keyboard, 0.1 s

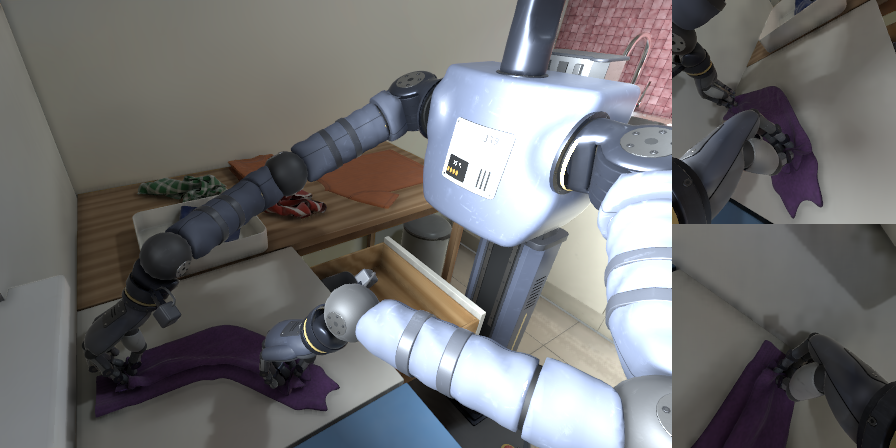R -337 535 387, 0 100 0, -87 0 -50, 0, tips 14 40 123, 23 52 126, 3 54 124, -14 57 123, -29 59 110. L -58 534 399, 0 100 1, 90 0 -44, 0, tips 15 -41 124, 22 -55 126, 4 -56 125, -14 -56 123, -30 -58 110. Base. Camera 677, 1 52 85, 100 -2 0

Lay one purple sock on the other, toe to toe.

R> z39 thumb 0 -3 0 index -1 2 -1 ring 1 1 -1 little 1 1 0 L> z44 thumb 0 3 -1 index 0 -5 0 middle 0 -1 0 ring 0 -1 0
